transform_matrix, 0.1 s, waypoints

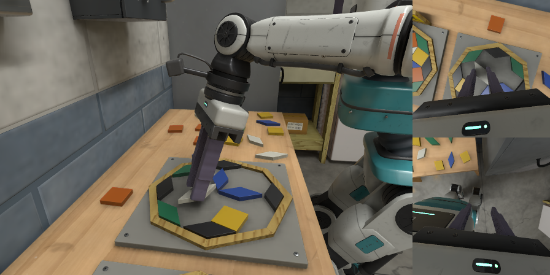R 180 -180 280, 0 0 -100, 0 -100 0, 60. L 377 513 46, 23 18 -96, 60 -80 0, 32. Base. Camera 198 865 310, 38 -84 -39, -92 -40 -2
right matrix: 1.000 0.001 0.000 0.180 0.001 -1.000 0.000 -0.180 0.000 0.000 -1.000 0.280; gripper: 0.060
left matrix: 0.769 0.595 0.233 0.377 0.568 -0.804 0.179 0.513 0.294 -0.005 -0.956 0.046; gripper: 0.032
base: 0.000 0.000 0.000

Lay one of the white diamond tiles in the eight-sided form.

right matrix: 1.000 0.000 0.000 0.180 0.000 -1.000 0.000 -0.180 0.000 0.000 -1.000 0.280
left matrix: 0.770 0.593 0.237 0.377 0.567 -0.805 0.173 0.513 0.293 0.002 -0.956 0.038; gripper: 0.030
